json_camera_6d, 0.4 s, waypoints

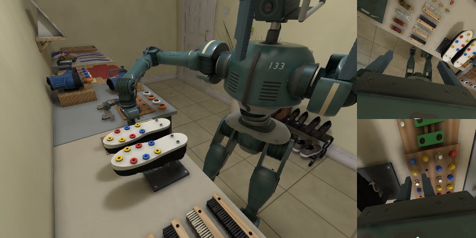R -211 48 792, 0 86 51, -57 -42 71, 26. L 135 -76 217, -1 86 52, -74 -35 58, 110. Base. Camera 527, 1 -86 -52
{"right": {"position": [-0.211, 0.048, 0.792], "rotation": [-0.823, 0.292, -0.487, -0.568, -0.422, 0.707], "gripper": 0.026}, "left": {"position": [0.135, -0.076, 0.217], "rotation": [-0.676, 0.378, -0.633, -0.737, -0.354, 0.576], "gripper": 0.110}, "base": [0.000, 0.000, 0.000]}

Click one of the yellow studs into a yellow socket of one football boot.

{"right": {"position": [-0.208, 0.084, 0.812], "rotation": [-0.851, 0.270, -0.450, -0.525, -0.436, 0.731], "gripper": 0.026}, "left": {"position": [0.136, -0.076, 0.217], "rotation": [-0.676, 0.378, -0.633, -0.737, -0.354, 0.576], "gripper": 0.110}, "base": [0.000, 0.000, 0.000]}
